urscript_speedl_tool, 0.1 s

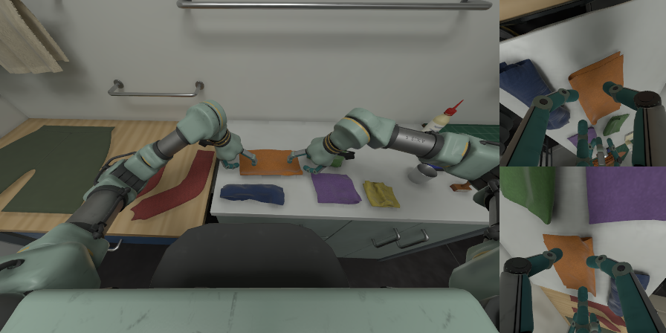R 200 472 385, -21 92 32, -58 14 -80, 59, tips 0 -43 146, 13 7 147, -47 27 147. L -38 468 392, 28 93 23, -24 -16 96, 59, tips 0 43 147, 13 -8 146, -47 -27 147. Base. Head 0 52. Camera 972, 0 79 62, 100 0 0

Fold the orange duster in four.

speedl(in_tool([-0.003, -0.007, -0.025, 0.02, 0.14, 0.30]), a=5) # right
rq_move(150) # right
set_thumb([0.000, 0.000, 0.000]) # right
set_index([0.000, 0.000, 0.000]) # right
set_middle([0.000, 0.000, 0.000]) # right
speedl(in_tool([-0.004, 0.023, -0.020, 0.19, 0.06, 0.46]), a=5) # left
rq_move(149) # left
set_thumb([0.000, 0.000, 0.000]) # left
set_index([0.000, 0.000, 0.000]) # left
set_middle([0.000, 0.000, 0.000]) # left
set_base([0.000, 0.000, 0.00])
set_head([0.00, 0.00])
